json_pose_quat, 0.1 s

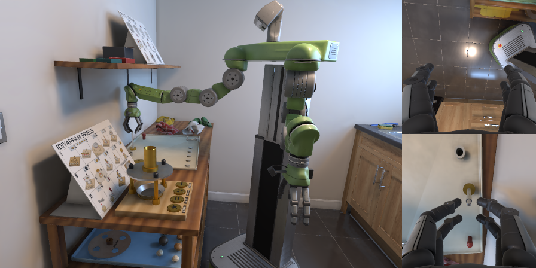R 479 -657 975, 0 0 -100, 77 -64 0, 28, tips 18 -21 147, 18 22 147, -18 22 147, -18 -22 147. L 357 409 950, 0 0 -100, -61 -79 0, 126, tips 18 74 147, 18 -74 146, -18 -74 147, -18 74 147. Base. Camera 1027 808 1378, -57 -78 -26, -81 58 4
{"right": {"position": [0.479, -0.657, 0.975], "rotation": [0.002, -0.907, -0.422, 0.001], "gripper": 0.028, "thumb": [0.018, -0.021, 0.147], "index": [0.018, 0.022, 0.147], "middle": [-0.018, 0.022, 0.147], "ring": [-0.018, -0.022, 0.147]}, "left": {"position": [0.357, 0.409, 0.950], "rotation": [0.002, -0.947, 0.322, 0.002], "gripper": 0.126, "thumb": [0.018, 0.074, 0.147], "index": [0.018, -0.074, 0.146], "middle": [-0.018, -0.074, 0.147], "ring": [-0.018, 0.074, 0.147]}, "base": [0.000, 0.000, 0.000]}

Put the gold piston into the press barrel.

{"right": {"position": [0.480, -0.657, 0.958], "rotation": [0.001, -0.907, -0.422, 0.001], "gripper": 0.018, "thumb": [0.018, -0.015, 0.147], "index": [0.018, 0.017, 0.147], "middle": [-0.018, 0.017, 0.147], "ring": [-0.018, -0.017, 0.147]}, "left": {"position": [0.358, 0.409, 0.950], "rotation": [0.001, -0.947, 0.322, 0.001], "thumb": [0.018, 0.074, 0.146], "index": [0.018, -0.075, 0.146]}}
